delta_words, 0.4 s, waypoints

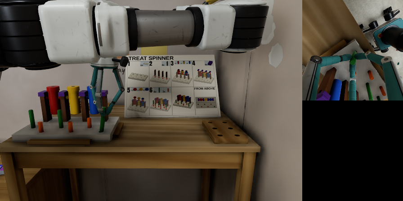R -154 191 623, -8 100 4, -91 -5 -42, 9, tips 0 -9 198, 10 5 199, -11 6 199. Camera 287, 0 24 97, 100 1 0

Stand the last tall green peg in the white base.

R left 9 down 2 tipright 8 close 9t500506498i490495496m509495496
